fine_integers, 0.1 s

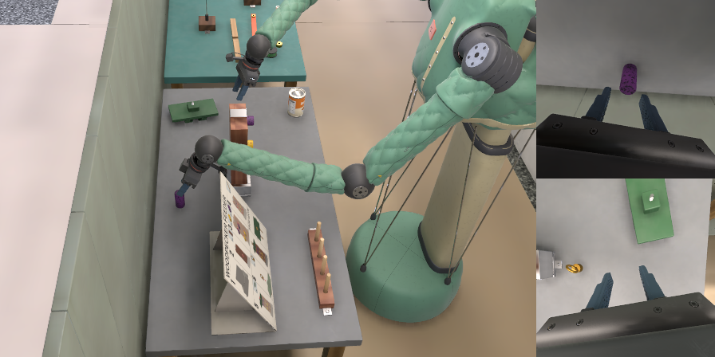R 778 -211 144, 36 9 -93, 23 -97 0, 46. L 978 225 95, 44 -10 -89, 22 98 0, 49. Camera 856 1574 1527, -8 -69 -72, -100 8 4
77848,-21083,14357,-30218,-3506,-5777,4589,97825,22493,9470,2931,26597,-698,4932

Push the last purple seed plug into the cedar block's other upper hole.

77850,-21096,14346,-30215,-3506,-5776,4589,98055,22546,8970,2932,26596,-695,4932
